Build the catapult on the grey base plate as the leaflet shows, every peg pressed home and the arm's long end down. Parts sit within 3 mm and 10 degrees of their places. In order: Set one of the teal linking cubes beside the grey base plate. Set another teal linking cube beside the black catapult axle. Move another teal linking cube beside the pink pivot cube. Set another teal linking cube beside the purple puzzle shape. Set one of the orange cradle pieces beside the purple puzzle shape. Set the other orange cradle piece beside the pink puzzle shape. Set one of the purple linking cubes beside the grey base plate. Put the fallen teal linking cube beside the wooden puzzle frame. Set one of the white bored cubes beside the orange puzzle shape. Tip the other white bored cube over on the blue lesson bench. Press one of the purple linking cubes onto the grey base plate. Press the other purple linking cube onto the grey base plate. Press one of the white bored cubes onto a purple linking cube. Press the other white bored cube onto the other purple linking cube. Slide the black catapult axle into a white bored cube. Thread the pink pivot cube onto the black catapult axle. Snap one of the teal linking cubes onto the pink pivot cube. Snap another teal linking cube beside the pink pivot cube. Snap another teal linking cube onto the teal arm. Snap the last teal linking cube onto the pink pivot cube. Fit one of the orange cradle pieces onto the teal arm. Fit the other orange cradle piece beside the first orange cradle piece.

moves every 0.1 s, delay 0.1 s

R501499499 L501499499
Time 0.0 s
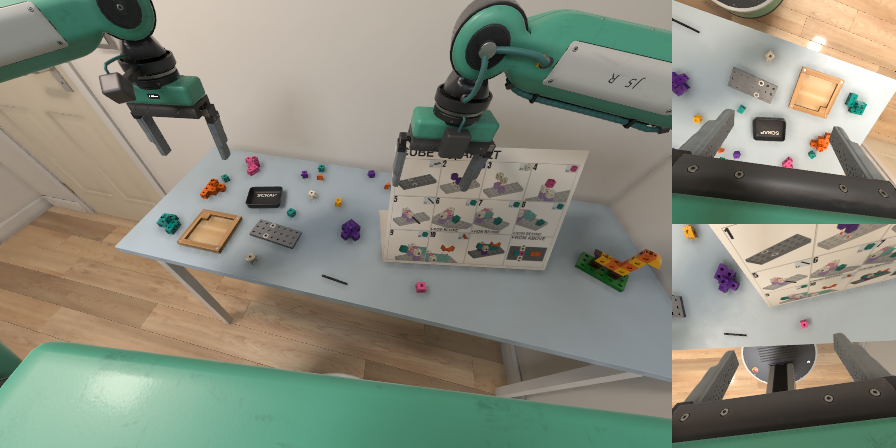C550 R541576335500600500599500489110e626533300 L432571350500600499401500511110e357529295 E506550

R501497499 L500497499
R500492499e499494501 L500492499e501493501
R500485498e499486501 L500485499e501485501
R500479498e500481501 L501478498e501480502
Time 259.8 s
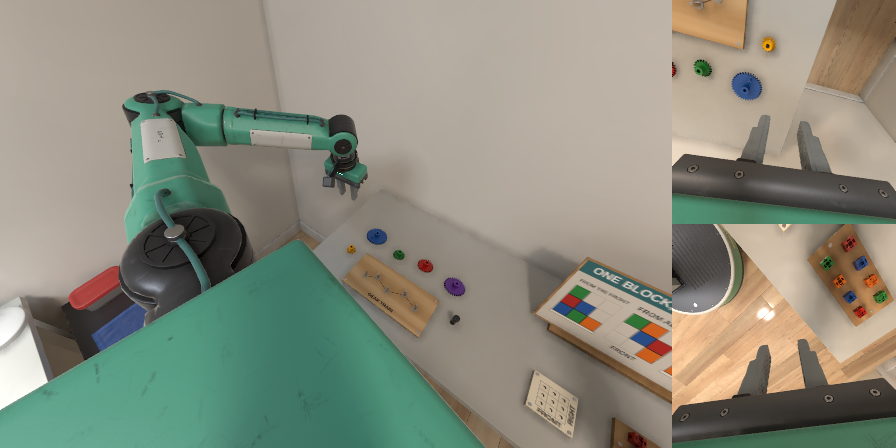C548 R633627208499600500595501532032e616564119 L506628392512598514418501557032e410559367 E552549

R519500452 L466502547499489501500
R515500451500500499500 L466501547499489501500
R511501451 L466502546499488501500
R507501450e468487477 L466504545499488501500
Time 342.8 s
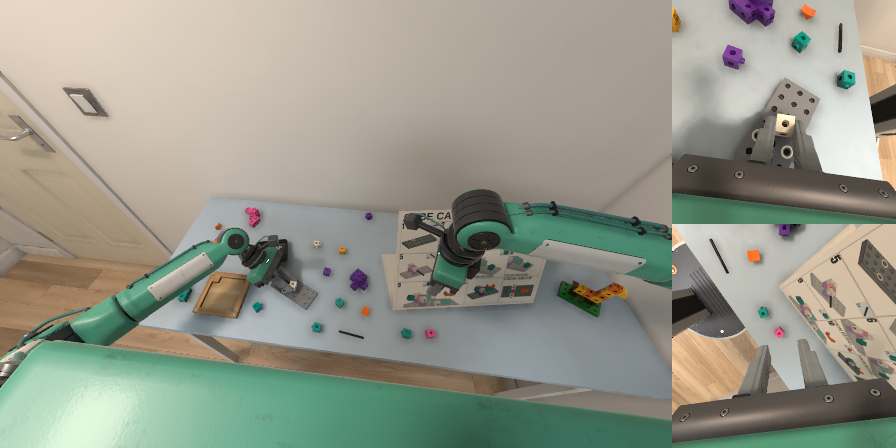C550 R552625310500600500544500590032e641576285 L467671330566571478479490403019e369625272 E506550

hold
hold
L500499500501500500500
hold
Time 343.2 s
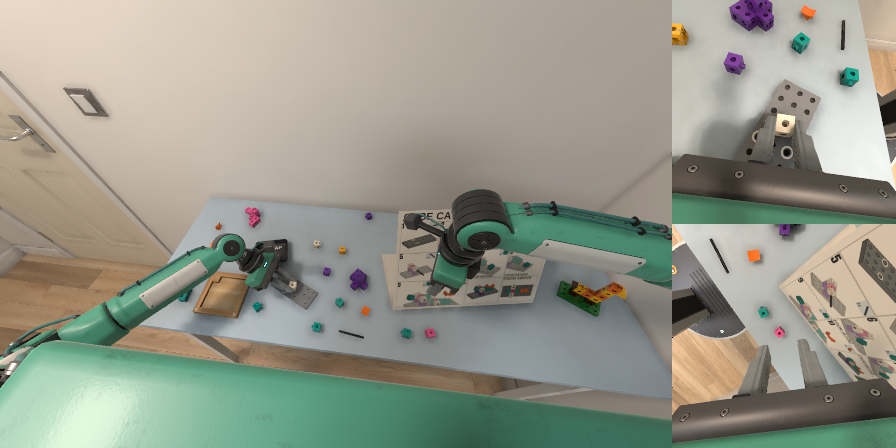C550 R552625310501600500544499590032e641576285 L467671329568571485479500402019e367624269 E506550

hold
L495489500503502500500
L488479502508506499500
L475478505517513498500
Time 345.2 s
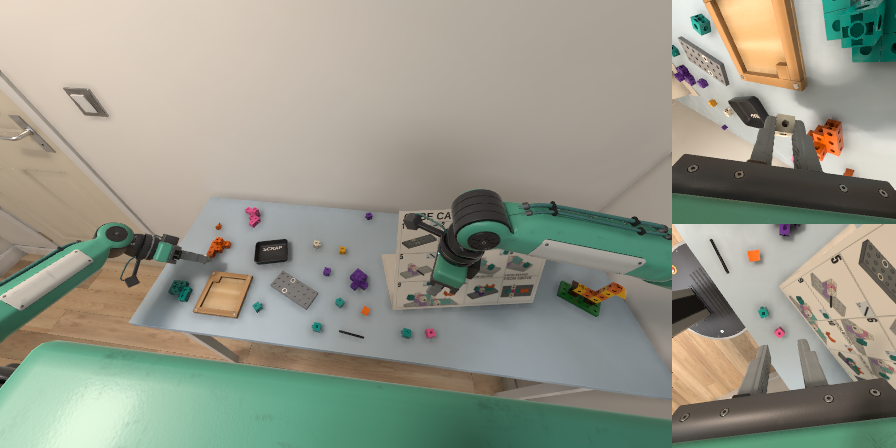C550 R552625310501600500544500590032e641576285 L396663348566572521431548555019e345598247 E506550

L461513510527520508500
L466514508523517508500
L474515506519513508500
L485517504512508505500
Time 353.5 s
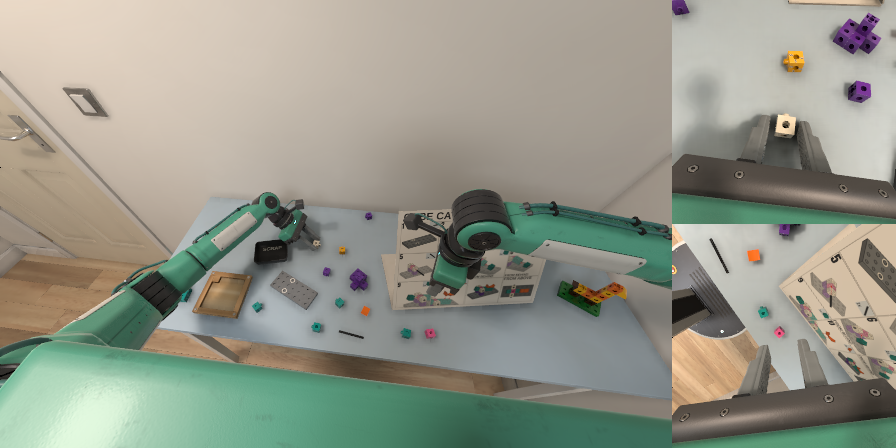C550 R552625310500600500544500590032e641576285 L482677371570569482476499403031e397627301 E506550

hold
L500497499
L500487499
L499479497502502499500
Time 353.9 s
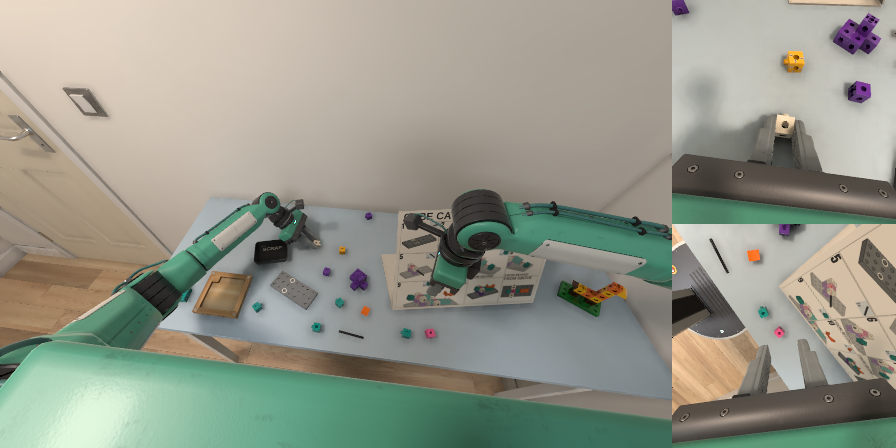C550 R552625310500600500544500590032e641576285 L482677371570569482476499403019e397627301 E506550

L496482490509509498500
L493491483516517496500
L492497480520523494500
L493498481522525493500
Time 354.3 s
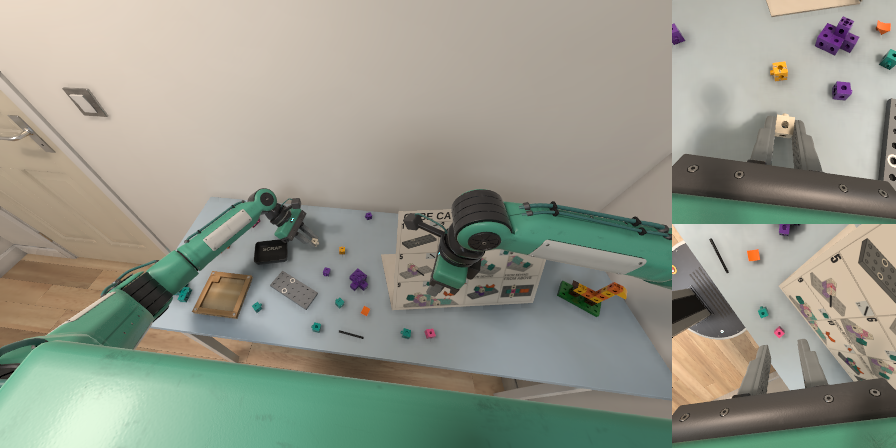C550 R552625309500600500544500590032e641576285 L481670367569570482463512408019e392626299 E506550

L494498483523526494500
L494498485524526494500
L495499485523526493500
L495499486523526493500
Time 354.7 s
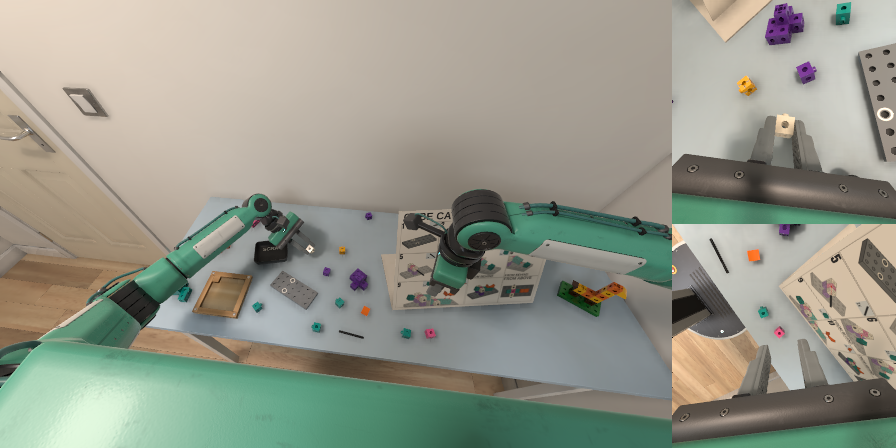C550 R552625310500600500544500590032e641576285 L478669360568570480436545438019e387626295 E506550

L495498487523526493500
L495498487522526493500
L495499487522526493500
L496498487523526492500
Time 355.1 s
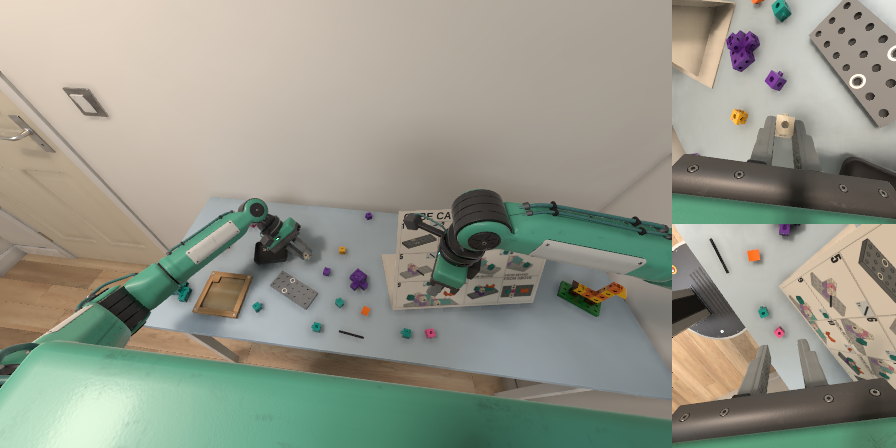C550 R552625310500600500544500590032e641576285 L476669354568570477427566485019e384626292 E506550

L496498487523526492500
L495498487522526492500
L495499487522526492500e492496495
L495499487523526492500
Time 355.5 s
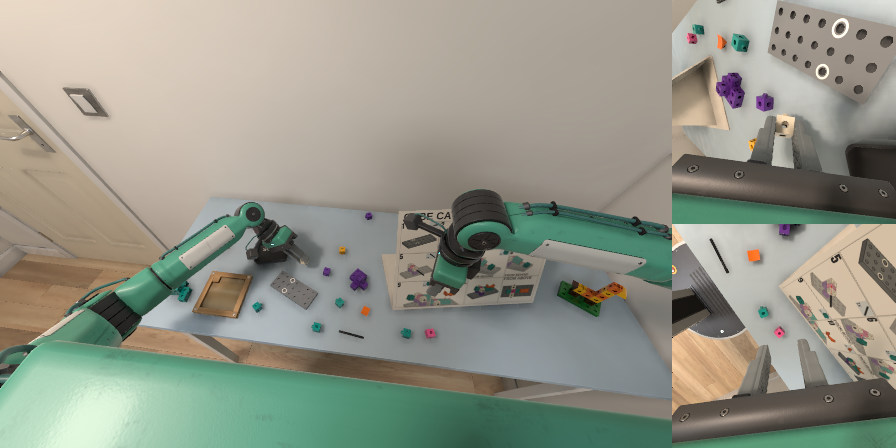C550 R552625310500600500544500590032e641576285 L474669349567570475439571537019e380626289 E506550

L495498487522526492500
L495498486522526491500
L495499486522526491500
L495499486522525491500
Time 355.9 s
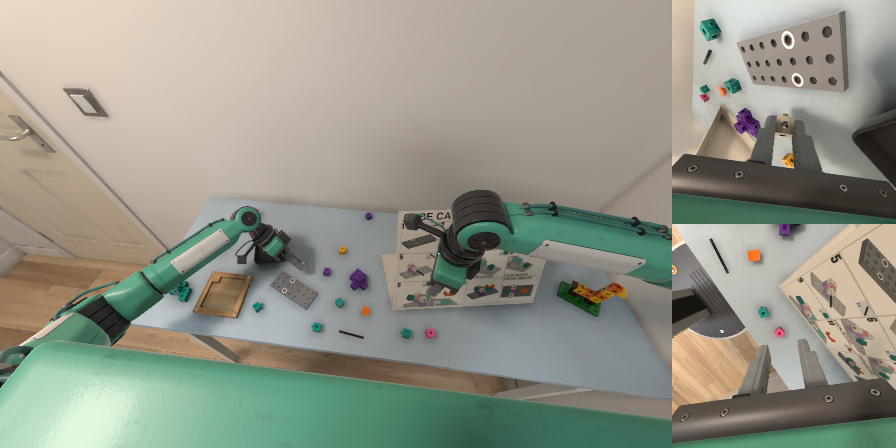C550 R552626310500600500544500590032e641576285 L472668344566570474471556577019e377625286 E506550

L495498486522525491500
L495498485521524491500
L495498485519523492500
L494498485517521493500
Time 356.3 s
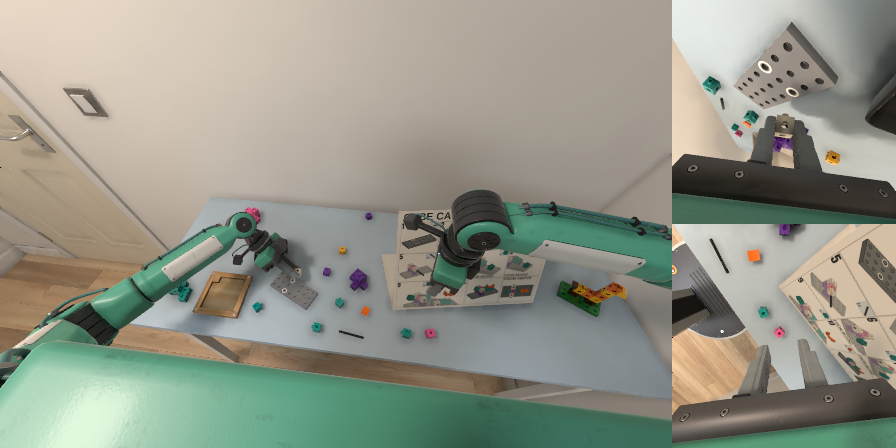C550 R552626310500600500544500590032e641576285 L469668338566570473510528595019e373624282 E506550

L494499485515518494500
L495500485512515494500
L497505489507509495500
L499510493503504496500
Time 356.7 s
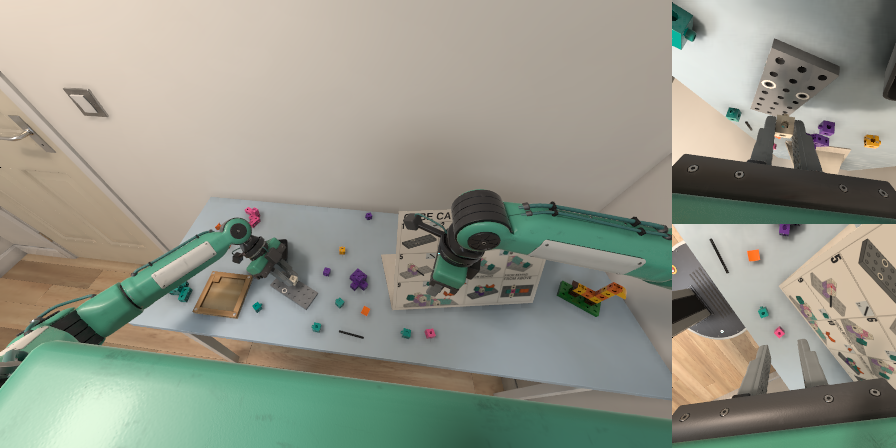C550 R552626310500600500544500590032e641576285 L467668331565571471537504593019e370623278 E506550

L500508496
hold
hold
hold
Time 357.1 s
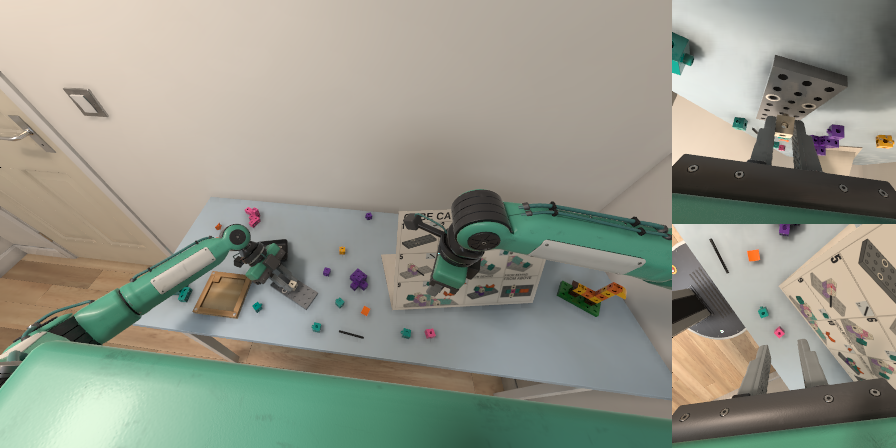C550 R552626310500600500544500590032e641576285 L467671330566569470541500591019e370624276 E506550

L499500500501500502500
L499502500502500504500
L500503499
L500503498
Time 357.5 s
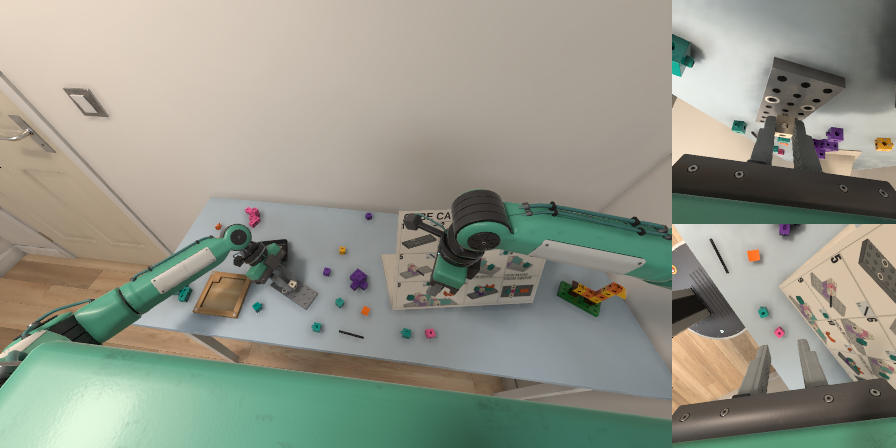C550 R552626310501600500544499590032e641576285 L466672330564571471541500591019e370623277 E506550

L500501499
hold
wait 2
L501500498
L501501498
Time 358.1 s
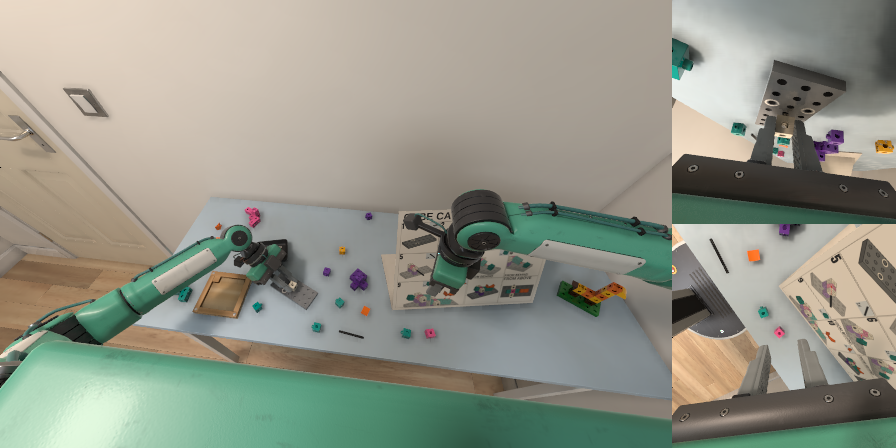C550 R552626310500600500544500590032e641576285 L466673330564572471541500591019e370624277 E506550

hold
L500500499500499500500
L499500500
L499500500500498500500
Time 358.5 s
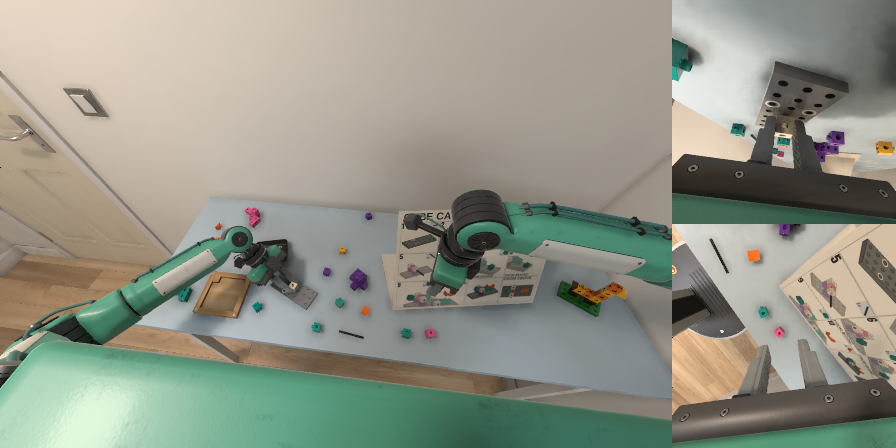C550 R552626310500600500544500590032e641576285 L467673330564572472540500592019e370624276 E506550

hold
L500500499500498500500
hold
hold
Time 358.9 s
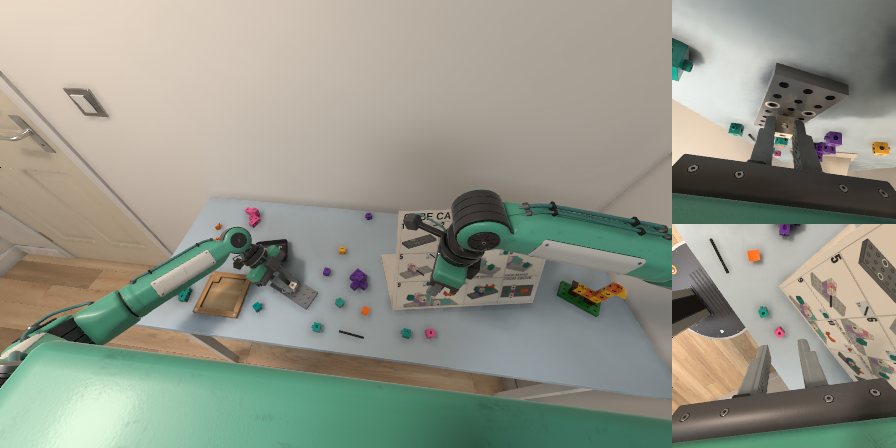C550 R552626310500600500544499590032e641576285 L466673330565571473538500593019e369624276 E506550

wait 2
L500501499501499501500
L500501499502498502500
L500502499502498502500
L500504499502498501500
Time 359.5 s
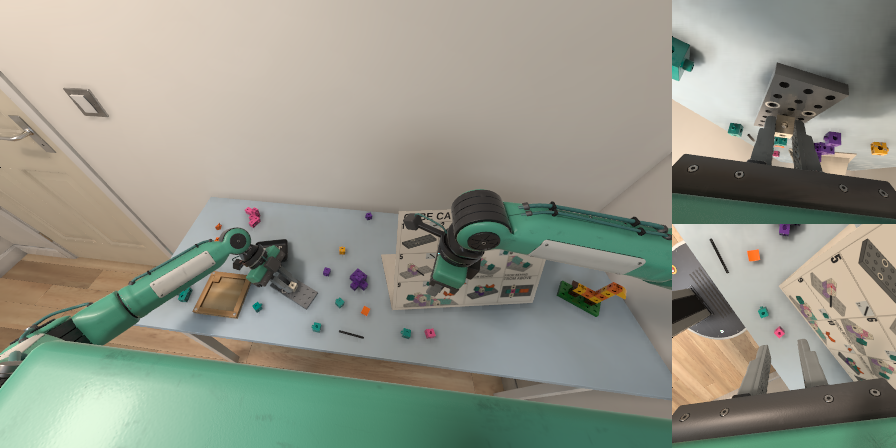C550 R552626310500600500544499590032e641576285 L466673330565572475536500593019e369624275 E506550

L500505499501498501500
L500506499501497501500
L500506499501497501500
hold
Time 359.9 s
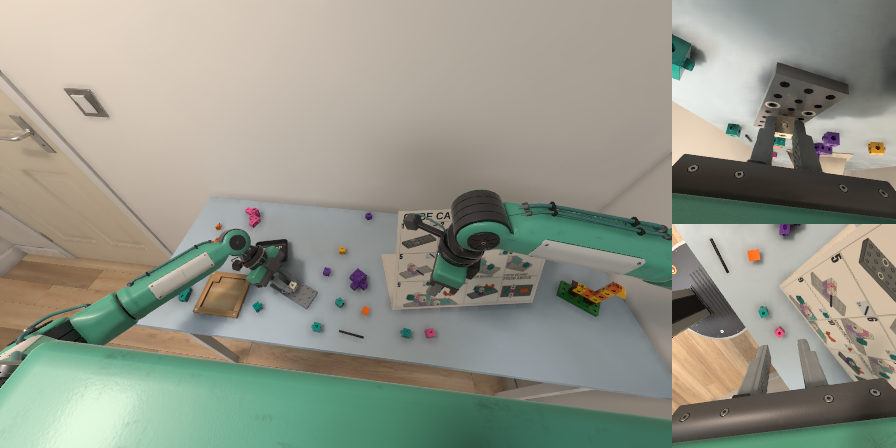C550 R552626310500600500544499590032e641576285 L466673330565572477534499594019e368624275 E506550

L501505498500498501500
hold
L500504498
hold
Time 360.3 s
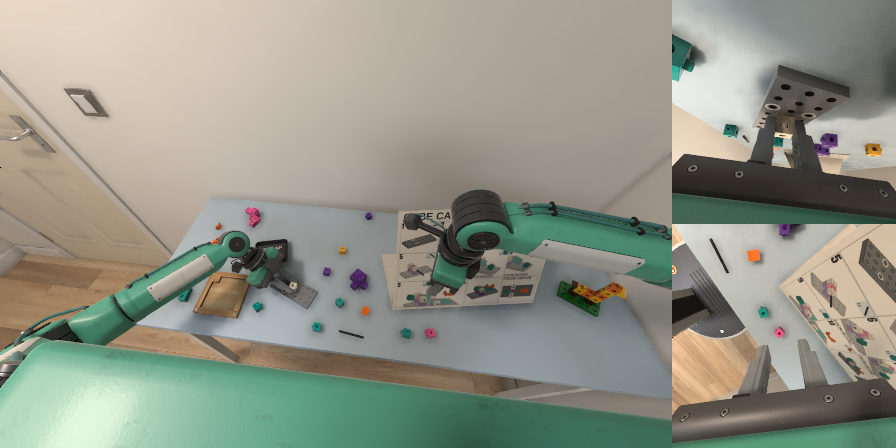C550 R552626310500600500544500590032e641576285 L467674330566572479532499595019e368624274 E506550

hold
L500501499500496501500
L500499499500493500500
L500499499500491500500
L500499499500490500500
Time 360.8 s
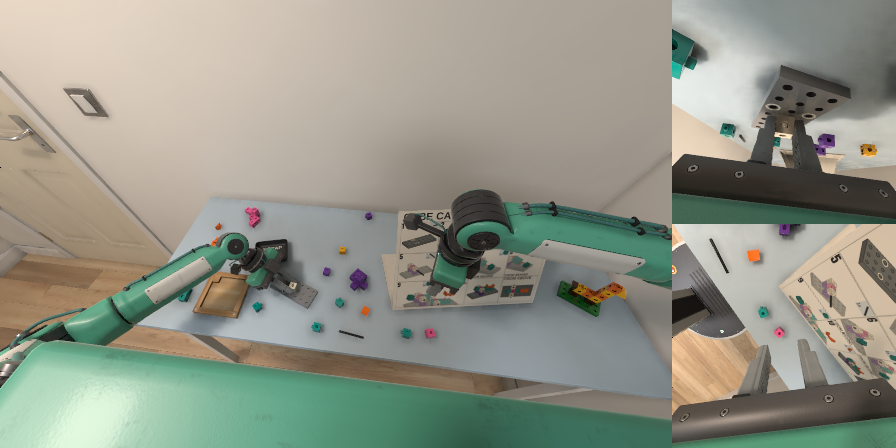C550 R552626310500600500544500590032e641576285 L466674330567573482527499596019e367623272 E506550

L500499499500490500500
L500499499500491500500
L500499499500494500500
hold
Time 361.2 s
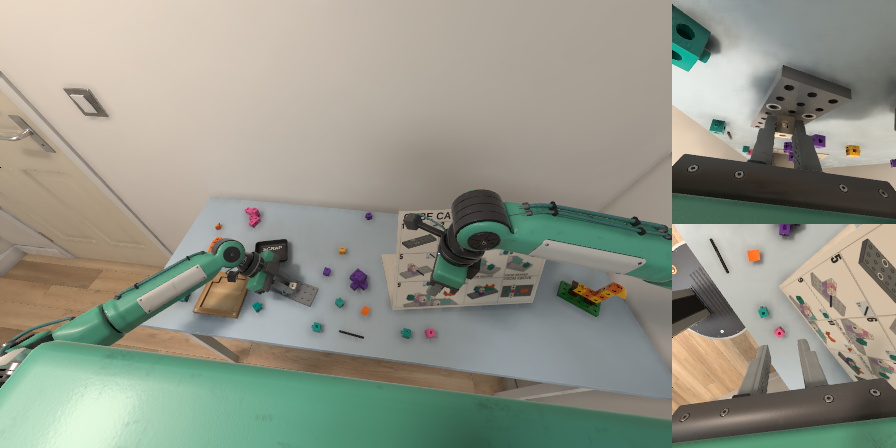C550 R552626310500600500544499590032e641576285 L466674330568573492512500599019e365623268 E506550

L500500500495500501500
L500500501489501501500
L500503500485500501500
L500504500486500502500
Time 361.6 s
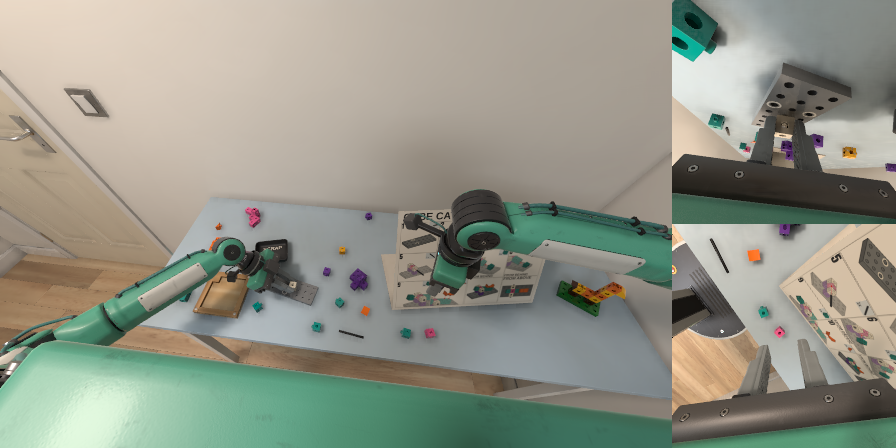C550 R552626310500600500544499590032e641576286 L466673331568572488511506599019e366623270 E506550

L499504499490500502500
L499504498
L499502497499500500500
L499499497502500500500
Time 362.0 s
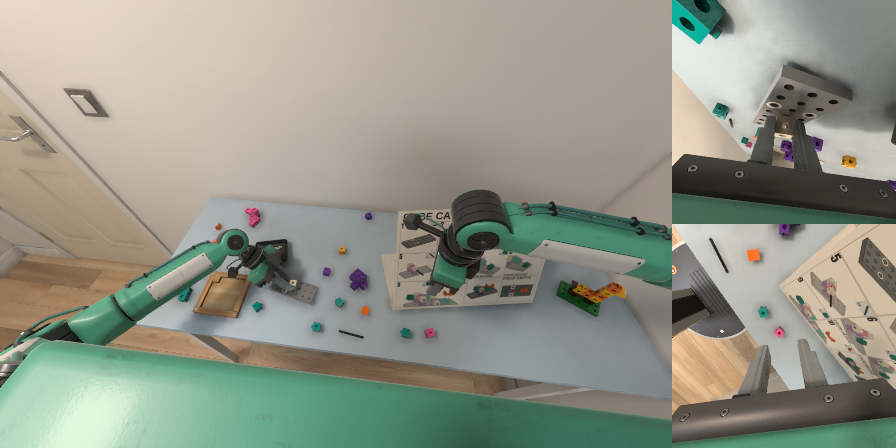C550 R552626310500600500544500590032e641576285 L466672331567571479511519598019e368624274 E506550

L500495497506500499500
L500494497511500499500
L500496498513500499500
L500497499511500499500
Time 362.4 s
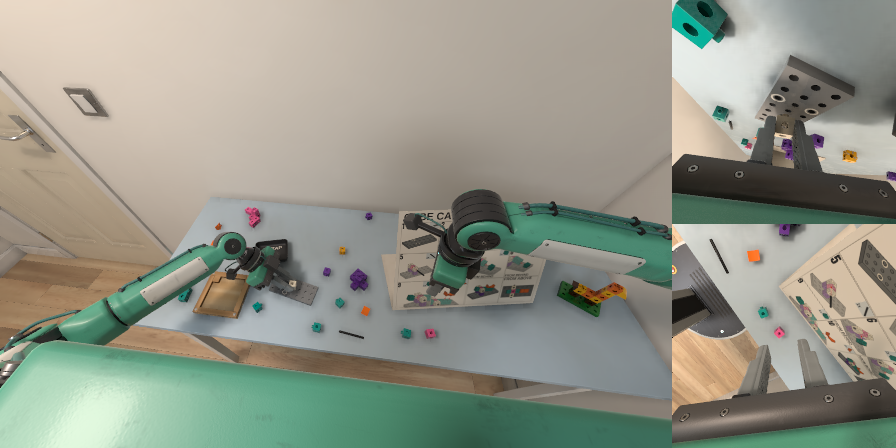C550 R552626310500600500544500590032e641576285 L466671330568572485511510599019e366623270 E506550

L500498499506500499500
L500499499
hold
hold
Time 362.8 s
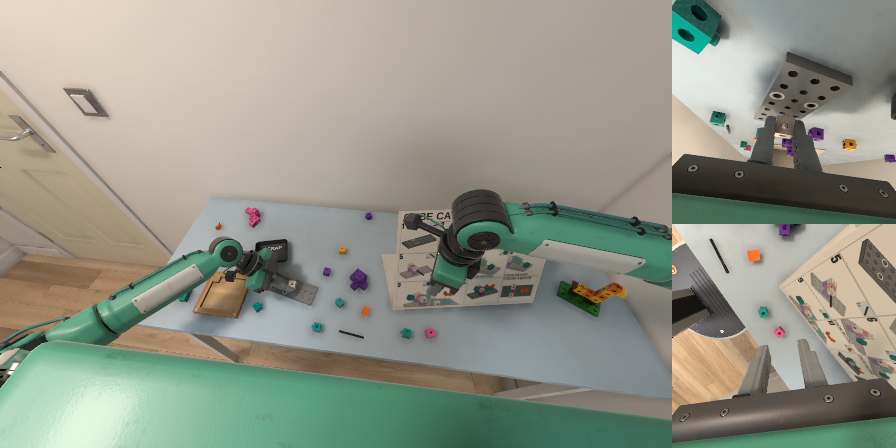C550 R552626310501600500544500590032e641576285 L466671330569572493511500599019e364622268 E506550

hold
hold
L501500499
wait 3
L502494503497497501500
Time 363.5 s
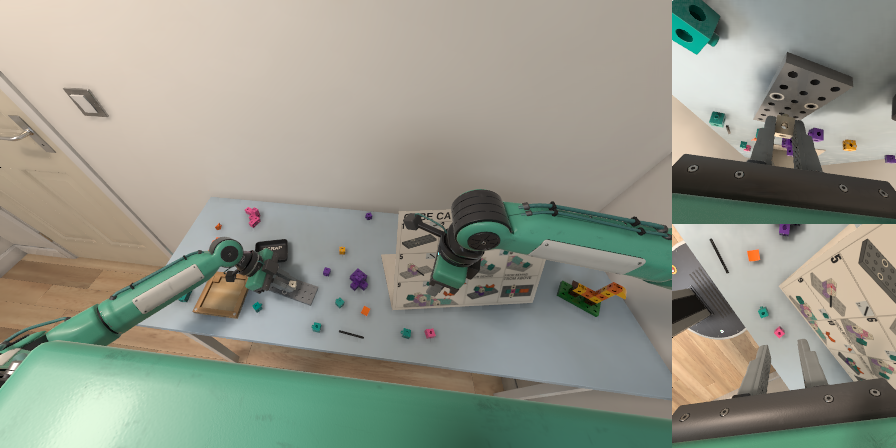C550 R552626310500600500544500590032e641576285 L467671330569572493511500599019e364622268 E506550

L504490509491493502500
L505493515483487504500
L506498519477482505500
L507500518474479507500
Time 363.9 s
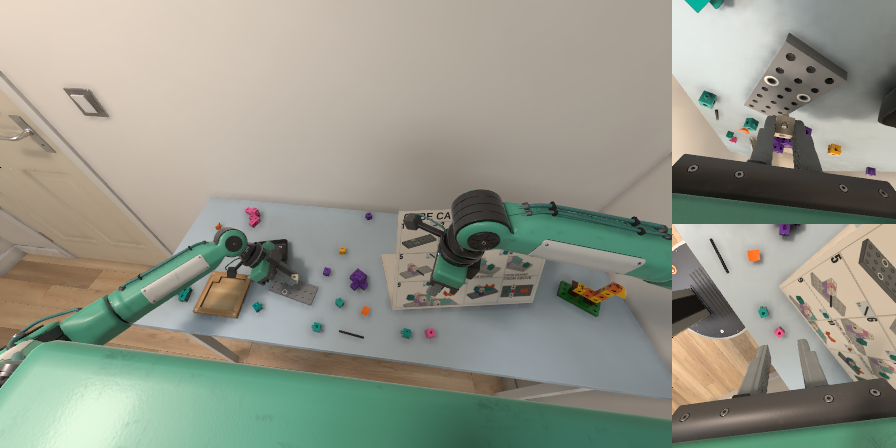C550 R552626310501600500544499590032e641576285 L468669335567573489496519598019e367623272 E506550

L506500516473479508500
L506500515473479508500
L505500514473478509500
L505500513474478510500
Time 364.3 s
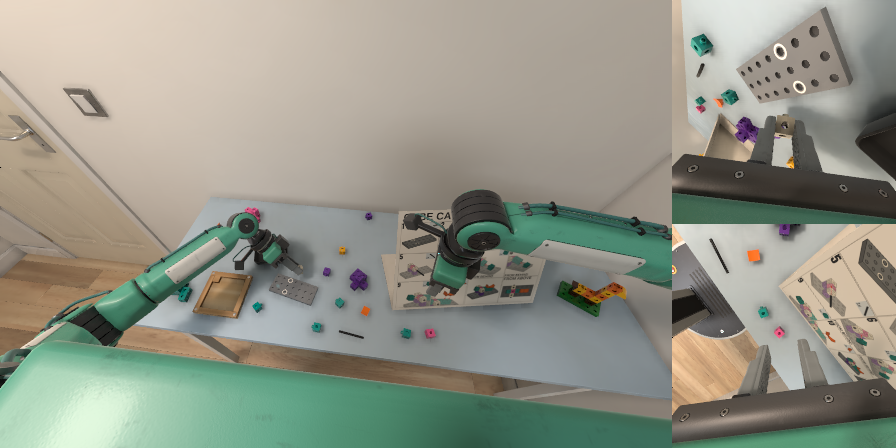C550 R552626310501600500544499590032e641576285 L471669342563574478463554576019e375626282 E506550

L505500513474479511500
L504500513474479512500
L504500512475478512500
L504500512476478513500
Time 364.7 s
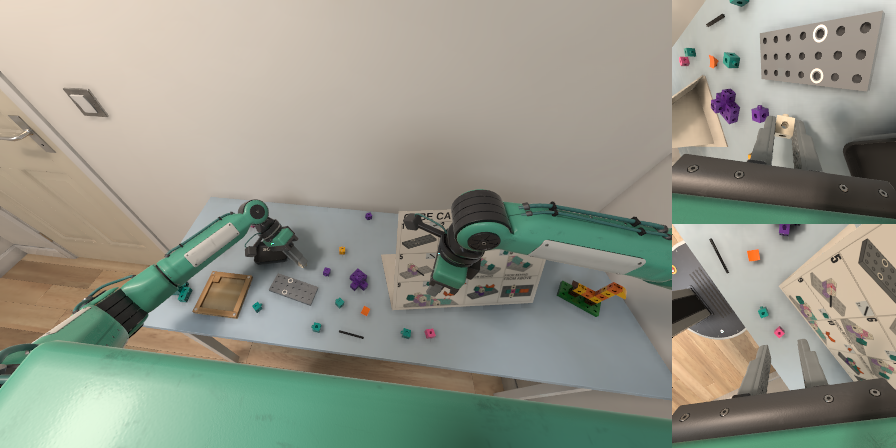C550 R552626310501600500544499590032e641576285 L473670348559574468434567534019e383626291 E506550

L504500513476479514500
L505500513476479515500
L505500513476479515500
L505499514476479516500e521493523
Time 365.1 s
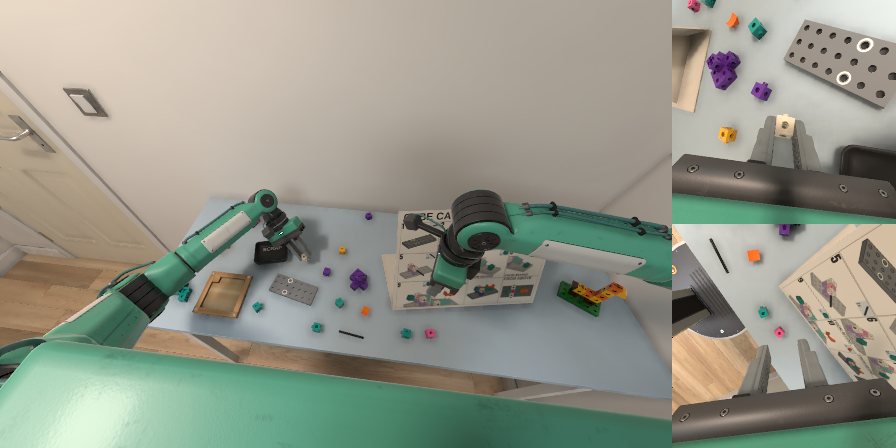C550 R552626310501600500544499590032e641576285 L475670353555573460419558492019e391626299 E506550

L505499515477480516500
L505499516479481516500
L506500515481483516500
L506500515484485514500
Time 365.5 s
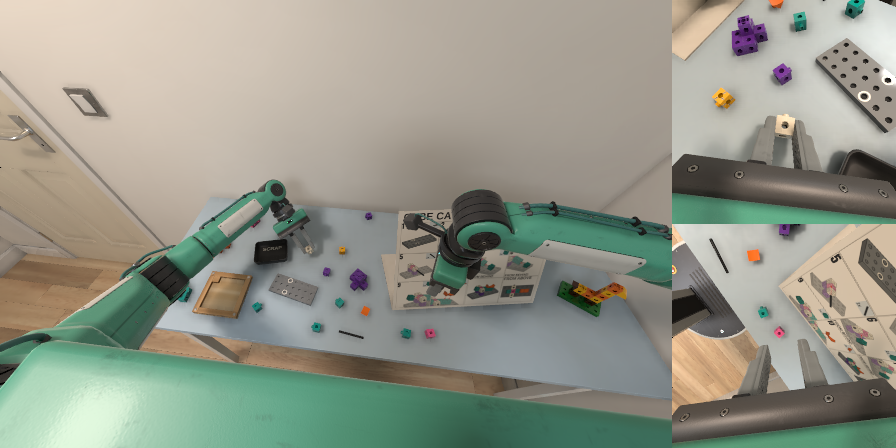C550 R552625309501600500544499590032e641576285 L477670361551570450418523448019e400623308 E506550

L505501515487488511500
L503507510492493507500
L501513504497497503500
L500509500500499501500
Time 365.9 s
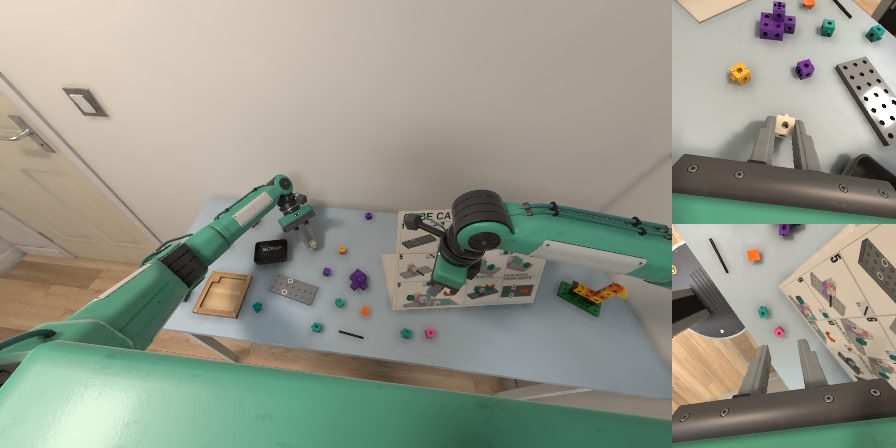C550 R552625309500600500544500590032e641576285 L479673367549568445425501434019e410620315 E506550

L500503499
hold
hold
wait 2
L499501499
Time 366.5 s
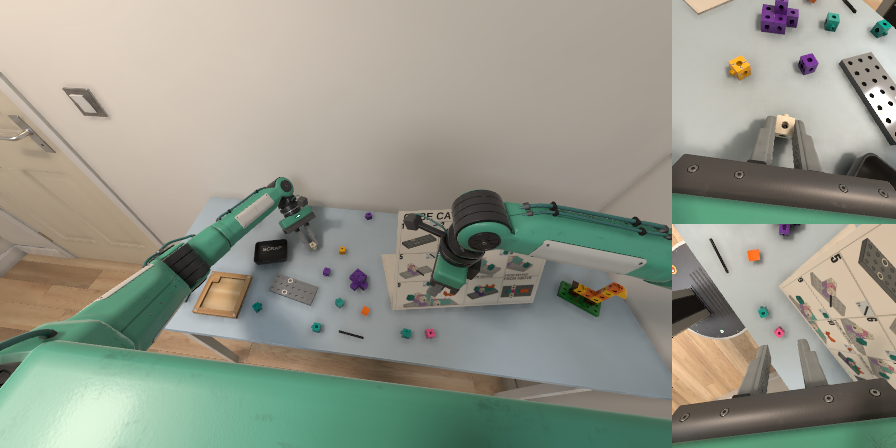C550 R552625309500600500544500590032e641576285 L479675367549568445425501434019e411620315 E506550

L499503499
L500503499
L500503499
L500503499
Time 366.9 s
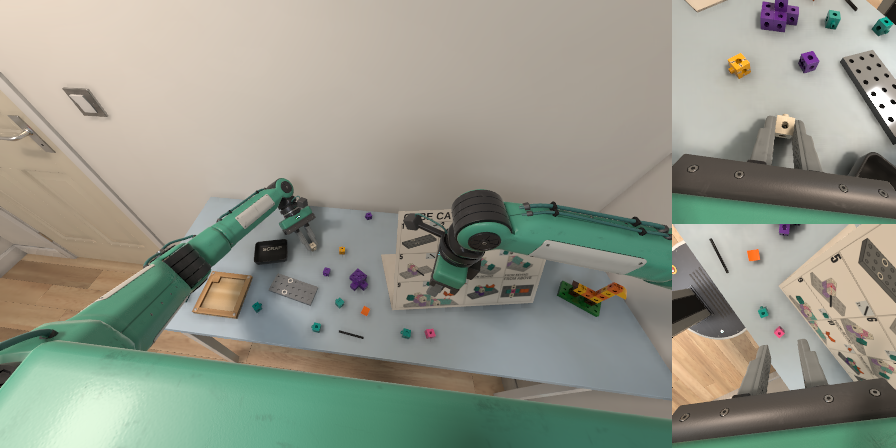C550 R552625309500600500544500590032e641576285 L479676367549568445425501434019e411621315 E506550

L499502499
L499502499
L499499499
hold
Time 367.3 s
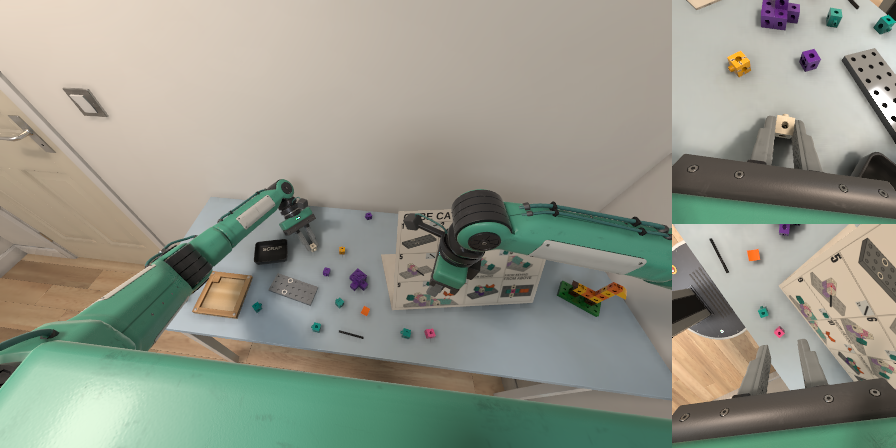C550 R552625310500600500544499590032e641576285 L479677367549568445425501434019e412621315 E506550

hold
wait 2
L500499499
L500499499500500500513
hold
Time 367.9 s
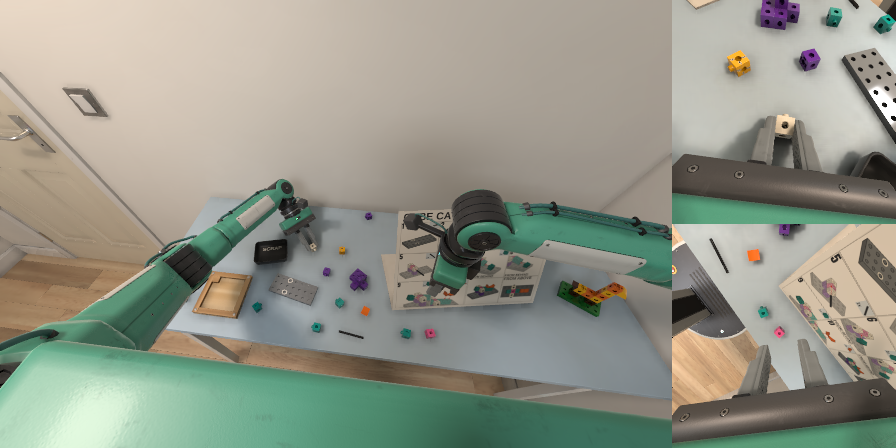C550 R552625309500600500544500590032e641576285 L479677367549568445425501434019e412621315 E506550

hold
hold
L497494502
L492485507
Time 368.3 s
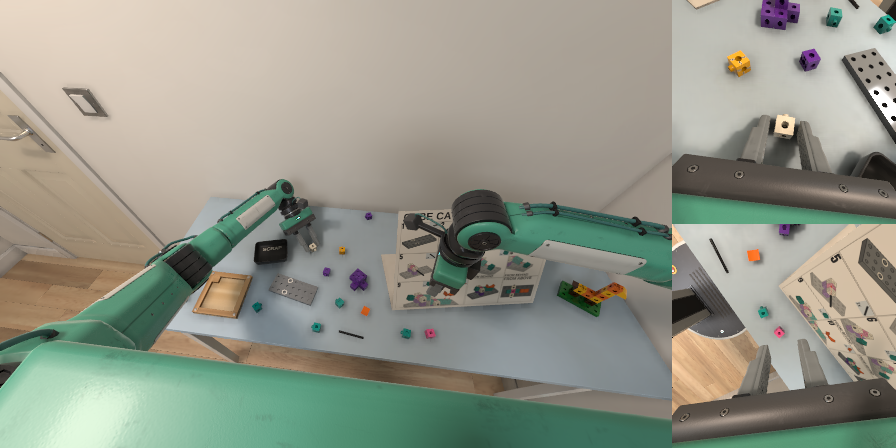C550 R552625309500600500544500590032e641576285 L479677367549568445425501434032e412621315 E506550

L496476512501496502500
L509470516501490507500
L525470520502483511500
L538475525504476513500
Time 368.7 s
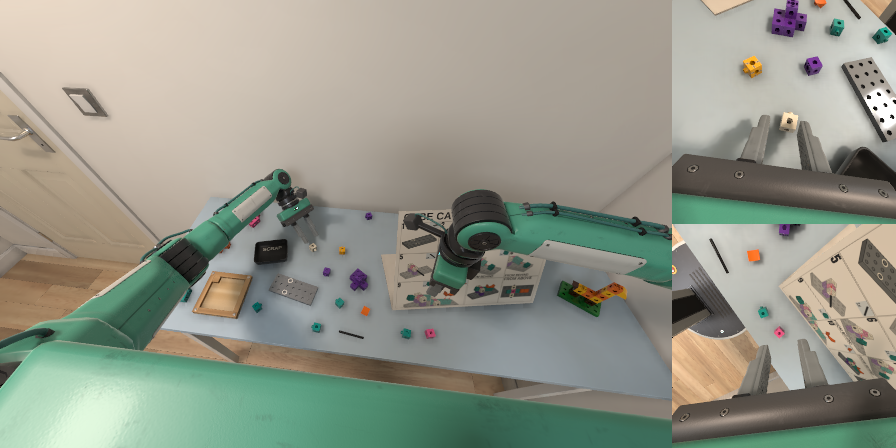C550 R552625309501600500544499590032e641576285 L479668372549571449430498429032e411617317 E506550

L545483527505471514500
L547489529505468512500
L547496530505467509500
L546501530505467507500
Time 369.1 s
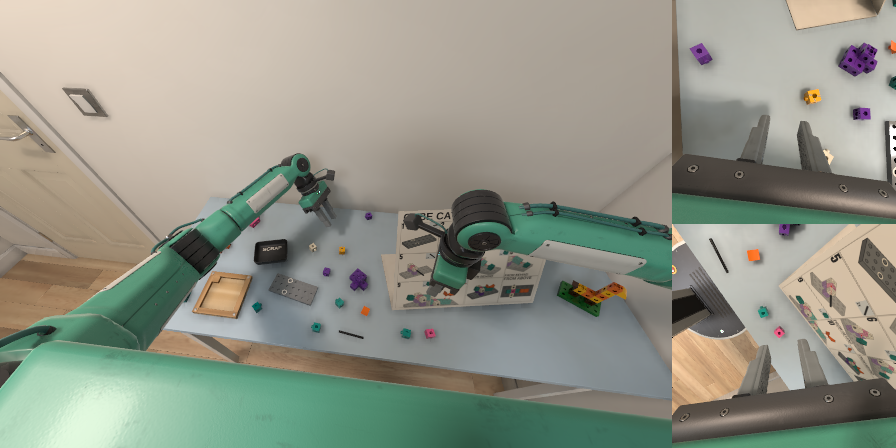C550 R552625309500600500544500590032e641576285 L498660384550583474466492406032e418615321 E506550

L546506530505466505500e533498506
L544512529505467502500e534500503
L536516524505472500500e533502500
L526517517504479499500
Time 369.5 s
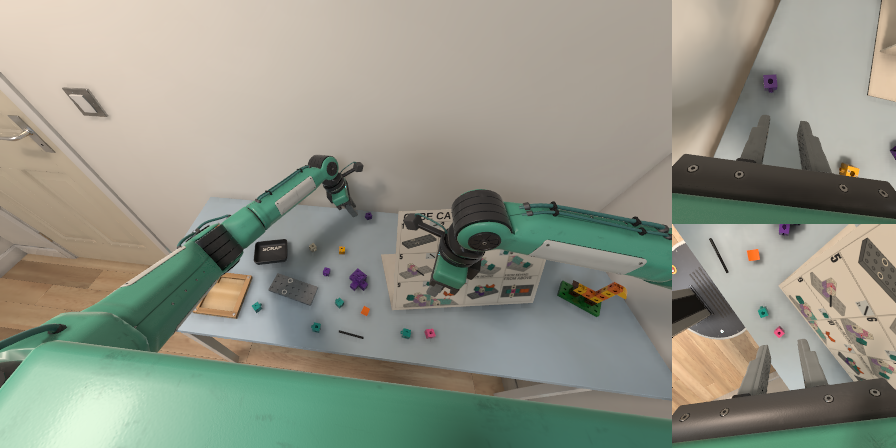C550 R552625309500600500544500590032e641576285 L518663398548588504515497401032e432614324 E506550

L514513509503488499500
L504507502
hold
L498500499
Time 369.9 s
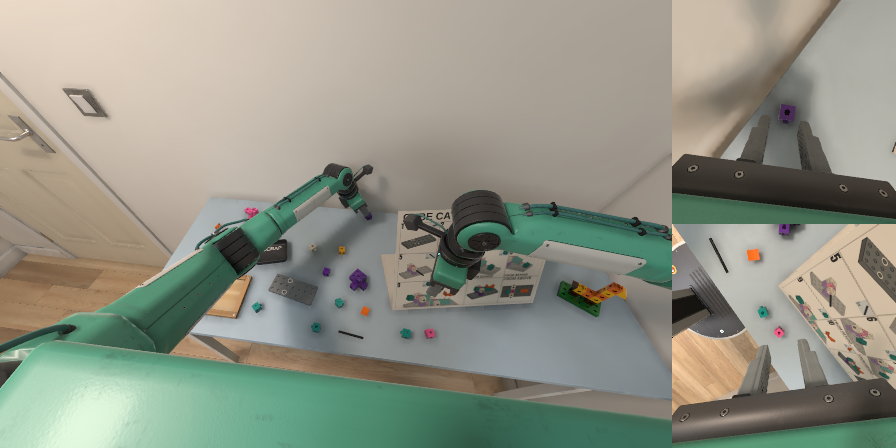C550 R552626309500600500544500590032e640576285 L525668403547587517534500406032e439616323 E506550

L499500499
hold
hold
hold
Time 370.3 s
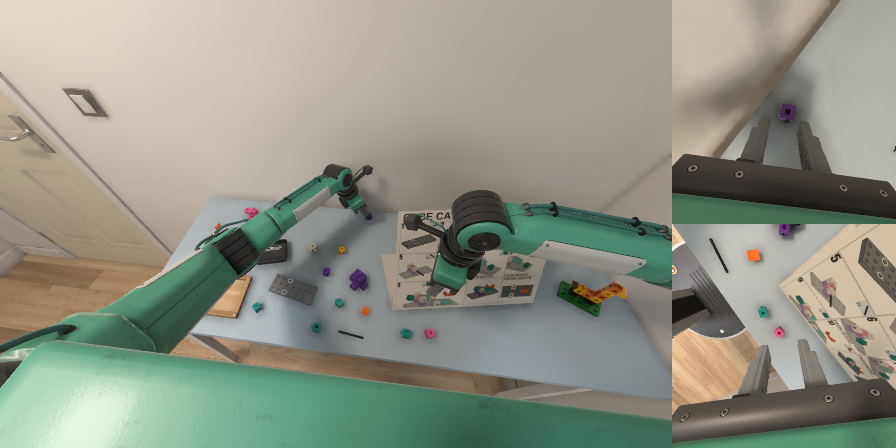C550 R552626309500600500544500590032e641576285 L525668403547587517534500406032e439616322 E506550

hold
L498499499500499500500
hold
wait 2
L505509499499501498500
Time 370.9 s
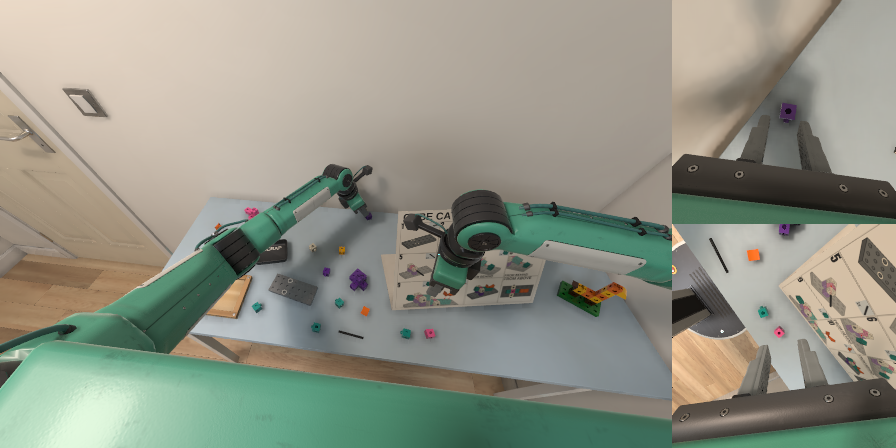C550 R552626309500600500544500590032e641576285 L525668403547587518535500406032e439616322 E506550

L511519500
L513520501499501498500
L510516502
L504509501
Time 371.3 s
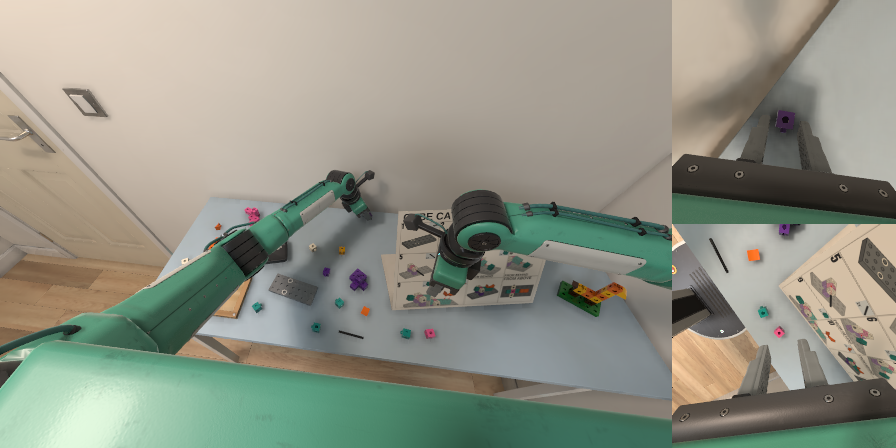C550 R552626309500600500544500590032e641576285 L529674403548586516534498406032e445616322 E506550

hold
hold
L499498498
hold
